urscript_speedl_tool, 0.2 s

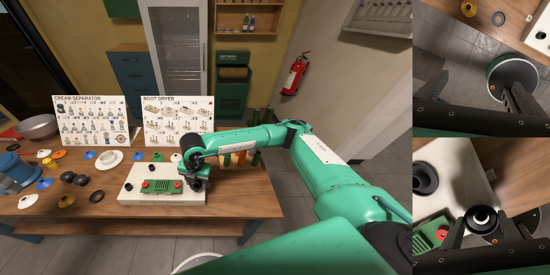R -40 510 287, 1 100 -1, 96 -1 -27, 57. L -501 302 140, 0 100 0, 97 0 26, 110. Base. Head -15 42. Camera 618, 0 67 74, 100 0 0

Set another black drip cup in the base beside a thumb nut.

speedl(in_tool([-0.001, 0.000, 0.046, 0.02, 0.01, 0.00]), a=5) # right
rq_move(137) # right
speedl(in_tool([0.000, 0.000, 0.000, 0.00, 0.00, 0.00]), a=5) # left
rq_move(0) # left
set_base([0.000, 0.000, 0.00])
set_head([0.00, 0.00])
